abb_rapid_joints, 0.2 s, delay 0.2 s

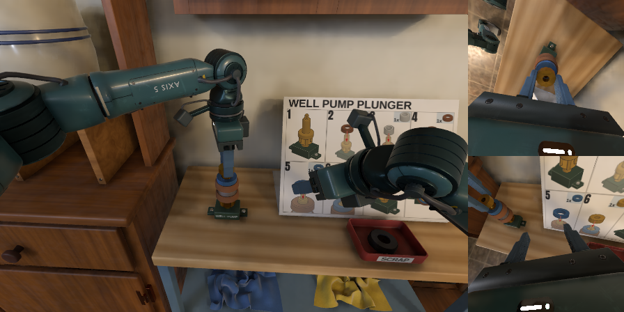R joints 53 43 -41 132 -130 91 41, 468 -135 156, 65 28 -71, 39 -92 0, 68. L joints 101 14 -91 72 -80 95 162, 527 46 151, 0 0 -100, 97 25 0, 35. Torso joints 255. Base. Camera 118 5 443, 84 5 -54, 6 -100 0
T_ROB_R: MoveAbsJ [53.5,43.2,-40.7,131.6,-130.3,91.2,41.2], vmax, fine, tool0;
T_ROB_R: g_MoveTo 68.1;
T_ROB_L: MoveAbsJ [101.5,14.3,-91.5,71.6,-80.1,94.9,162.1], vmax, fine, tool0;
T_ROB_L: g_MoveTo 34.9;
Set_torso [254.8];
Set_base [0.0,0.0,0.0];

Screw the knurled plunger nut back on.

T_ROB_R: MoveAbsJ [53.5,43.2,-40.7,131.5,-130.3,91.2,41.2], vmax, fine, tool0;
T_ROB_L: MoveAbsJ [100.6,14.6,-91.9,72.3,-80.7,93.8,162.4], vmax, fine, tool0;
T_ROB_L: g_MoveTo 0.0;
Set_base [0.0,-0.1,0.0];
